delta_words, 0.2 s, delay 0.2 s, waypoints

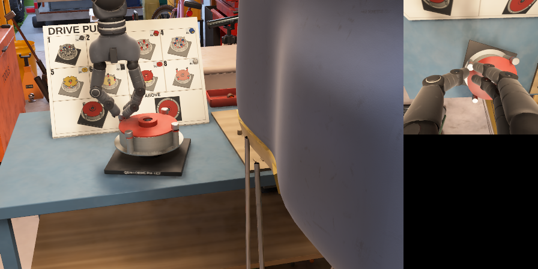R -198 413 1057, 1 100 1, 99 -1 11, 5, tips 0 -14 176, 15 13 178, -15 13 178. Camera 534, -1 42 91, 100 2 0

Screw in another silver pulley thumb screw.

R right 4 up 1 away 2 tipnear 1 ccw 27 close 1t500500500i500500500m500500500
